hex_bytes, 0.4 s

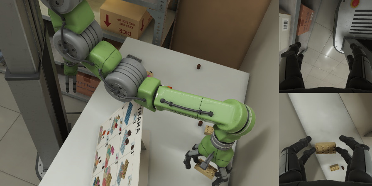R 250 865 384, -8 99 -11, -80 0 60, 74, tips 18 -45 146, 18 45 146, -18 37 147, -18 -37 147. L -288 1290 1082, -9 99 12, 8 13 -99, 126, tips 18 74 147, 18 -74 147, -18 -74 147, -18 74 147. Base. Camera 1815, 5 79 61, 100 -6 0

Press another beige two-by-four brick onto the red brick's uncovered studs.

554BF47F98A780230E69B8008008008008008008008008008008008007FE7FC803800800800000800800800800800800800800800800800800800800800
